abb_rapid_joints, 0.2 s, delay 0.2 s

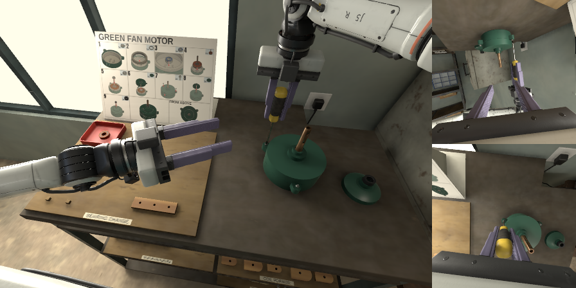R joints 100 2 -105 45 -73 88 41, 594 -50 175, 0 0 -100, 0 -100 0, 29. L joints 26 69 -54 130 -151 -3 -150, 438 71 225, 54 -84 -6, 84 54 0, 60. Torso joints 368. Base. Head 12 49. Camera 146 16 534, 64 14 -75, 21 -98 0
T_ROB_R: MoveAbsJ [100.0,1.9,-104.5,44.8,-73.0,87.6,41.2], vmax, fine, tool0;
T_ROB_R: g_MoveTo 28.9;
T_ROB_L: MoveAbsJ [26.1,68.6,-53.6,129.8,-151.1,-3.2,-150.2], vmax, fine, tool0;
T_ROB_L: g_MoveTo 59.7;
Set_torso [367.8];
Set_base [0.0,0.0,0.0];
Set_head [12.0,48.8];

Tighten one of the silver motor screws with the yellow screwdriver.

T_ROB_R: MoveAbsJ [101.1,1.9,-107.7,45.3,-69.7,86.0,96.5], vmax, fine, tool0;
T_ROB_R: g_MoveTo 0.0;
T_ROB_L: MoveAbsJ [26.2,68.6,-53.7,129.7,-151.1,-3.2,-150.2], vmax, fine, tool0;
Set_base [0.0,-0.1,0.0];
